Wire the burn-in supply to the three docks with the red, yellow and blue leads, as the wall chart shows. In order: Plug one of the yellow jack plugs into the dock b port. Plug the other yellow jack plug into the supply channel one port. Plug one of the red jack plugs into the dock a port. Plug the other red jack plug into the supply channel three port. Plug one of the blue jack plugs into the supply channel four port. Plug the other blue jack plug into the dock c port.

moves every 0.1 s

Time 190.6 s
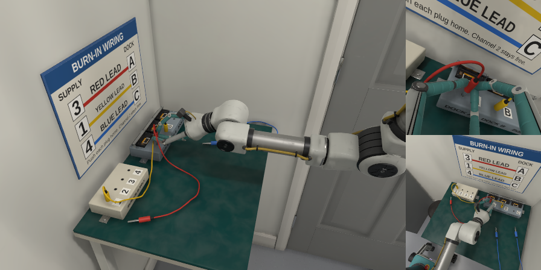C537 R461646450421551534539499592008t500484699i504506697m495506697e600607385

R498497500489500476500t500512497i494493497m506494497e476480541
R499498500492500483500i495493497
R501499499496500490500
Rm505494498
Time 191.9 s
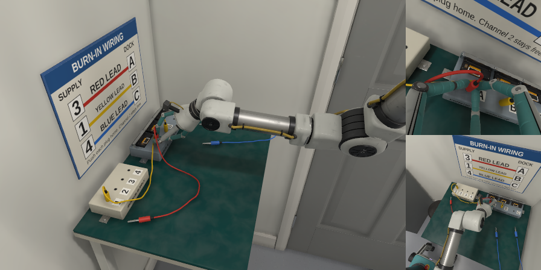C537 R461649449434570528539500592006t500486698i504506698m497506697e592602394

R502520499
R501519500
R502513500
hold
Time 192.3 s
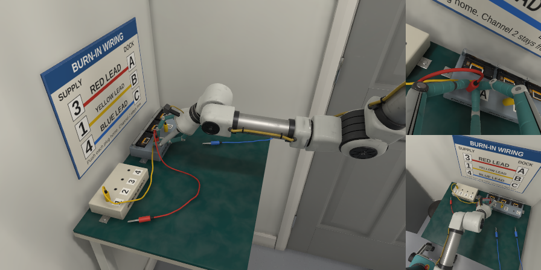C537 R461652449434570528539500592006t500487698i505506698m498507696e592602393

hold
R502505500i470480482m527479484
R501500500t500523492i478485488m518484490
R501498500t500508497i496495497m501494498
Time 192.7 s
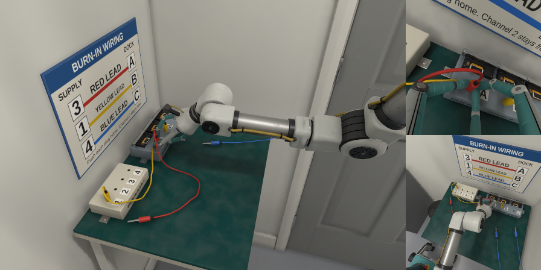C537 R461652449435570528539500592006t500486698i505506698m497507697e592602393

R502498500t500498501i508502502m490501503
R504496498t500496501i512503502m487503503
R507492497i512504502m487503503
R512487494t500496500i510505501m484504503e515500503
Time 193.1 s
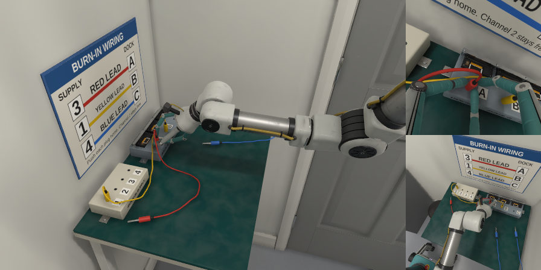C537 R462651449435571528539500592019t500482700i515508699m490508698e593602393

R517481491t500498500i503502500m486504503
R523471488t500497500i501501500m487504502
R527462487m499501500
R527456487t500499500m504500499
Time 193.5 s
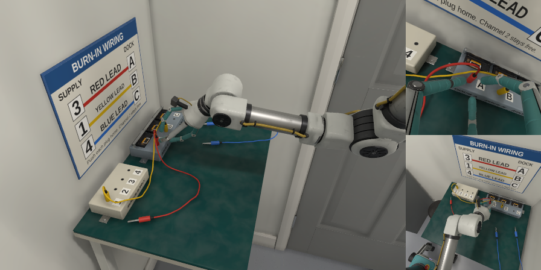C537 R469643446435571528539499592035t500478700i519511700m475512701e601603394

R524455488m506499499e522495510
R517462491
R511472494
R506484496
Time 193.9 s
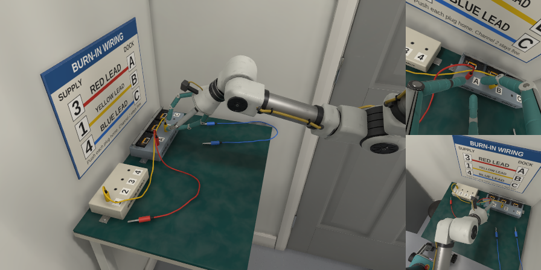C537 R475630443435571528539499592031t500478700i519511700m481511700e606602397

hold
hold
hold
hold
R499498492501499500500
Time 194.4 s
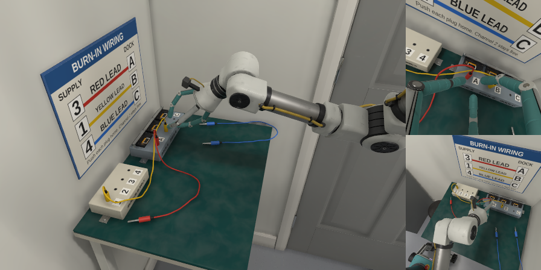C537 R476628443435571528539499592031t500478700i519511700m481511700e607601397

R497497484503496498500
R494496473508490493500
R491495465514482488500
R489495461520472483500
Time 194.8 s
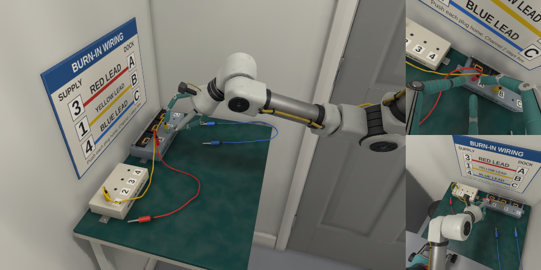C537 R474627436437573527529490595031t500478700i519511700m481511700e605601398

R489496461524463479500e483474541
R490497464526458476500e479467546
R491498467526455475500
R492498469525452476500
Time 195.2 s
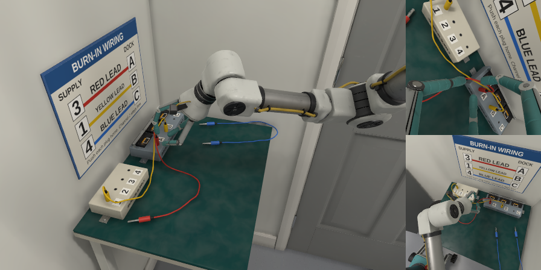C537 R471627423446581524479459589031t500478700i519511700m481511700e598592412

R492499471524451476500
R493499472522449477500
R493499473521448477500
R493499474519447478500
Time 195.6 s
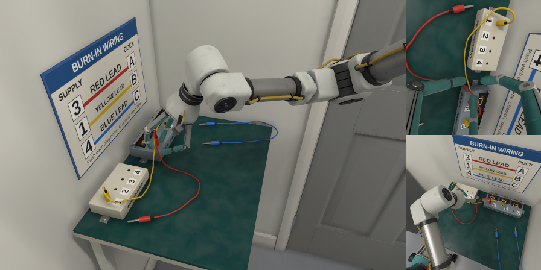C537 R469628413457588519424454546031t500478700i519511700m481511700e587581421

R492500474517446479500
R492501474515445480500
R492502474514444480500
R492502473512444481500
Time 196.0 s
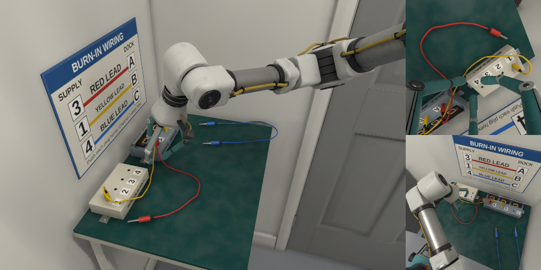C537 R466629404470594513406472480031t500478700i519511700m481511700e574573423

R492503473510443482500
R492504473508443483500
R491506472506443484500
R491508471504443486500
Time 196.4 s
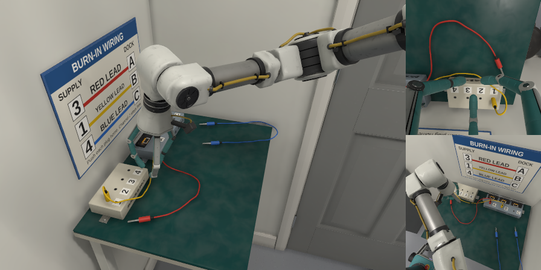C537 R464631395483598507437495422031t500478700i519511700m481511700e562566422

R490512469502443487500
R491518467500445488500
R490525465499449489500
R492533469499462492500
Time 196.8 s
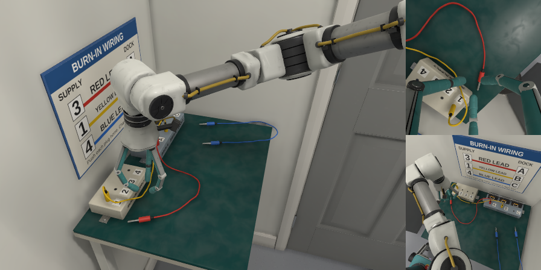C537 R462638384496600501497501400031t500478700i519511700m481511700e550563416

R494537475499476495500
R498533484
R499524491
R500513497500499501500
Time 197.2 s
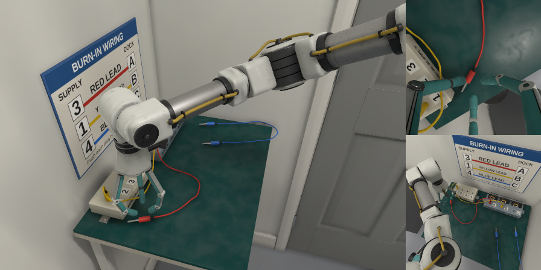C537 R460649377501600500518500402031t500478700i519511700m481511700e546566409

hold
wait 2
R501499499
hold
hold
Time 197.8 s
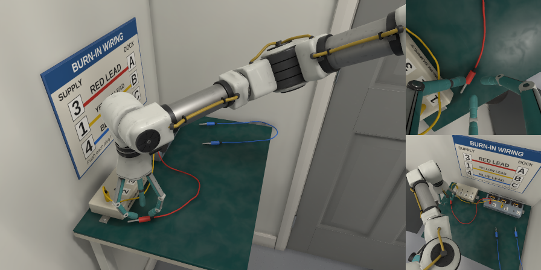C537 R460651377500600500519500402031t500478700i519511700m481511700e546567409

R500503499
R500508499500499500500
R499515499
R499519499500499500500
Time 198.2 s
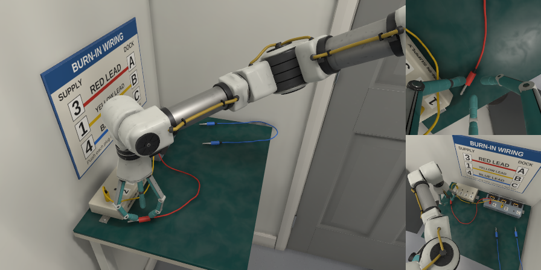C537 R460654377500600500519500402031t500478700i519511700m481511700e546568408

R500521499500499500500
R500520499
R501515499
R501509499t500503500i497499500m503498500
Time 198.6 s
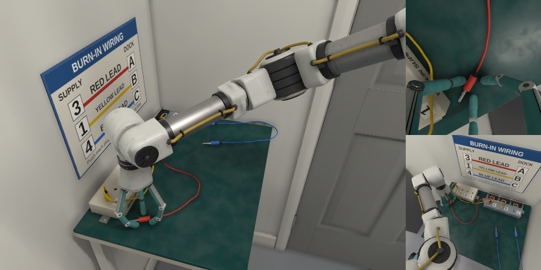C537 R460661377500600500520500402031t500478700i519511700m481511700e545570405

R501504498t500505500i495498500m505497500
Rt500505500i495497500m505497500
R501500497t500506500i496497500m505497500
Rt500506500i496497500m506497500
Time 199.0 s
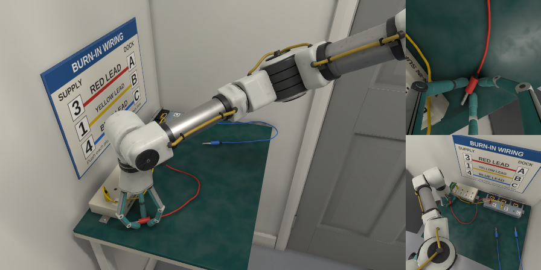C537 R459662377500600500520500402021t500484700i514508700m484509700e546571405

Rt500501500i495497500m502500500
Rt500504498i496497498m506497498
Rt500506498i496497498m507496497
hold
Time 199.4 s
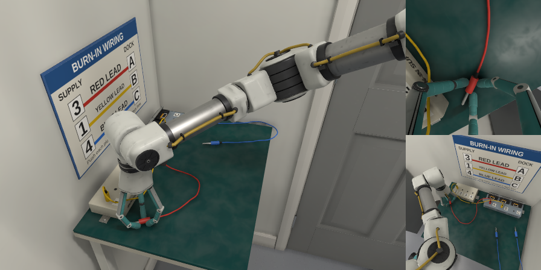C537 R459662377500600500520500402017t500484700i511507699m486508700e546571405

Ri498498499
Ri498497499m505495498
Rt500509497i494494497m509492496
Rt500512496i490492496m513490495
